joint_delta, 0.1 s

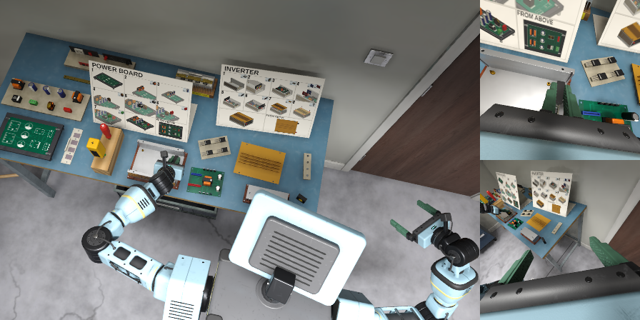R joints 41 66 28 113 -76 91 -17, 428 -413 379, 58 58 -57, 71 -71 1, 110. L joints 65 76 -63 108 -140 39 50, 553 435 69, 72 -2 -69, -2 -100 1, 14. Torso joints 447. Base. Camera -7 157 1738, 35 1 -94, 19 -98 6

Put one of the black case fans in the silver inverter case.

L498499500498497498502486 B500500500
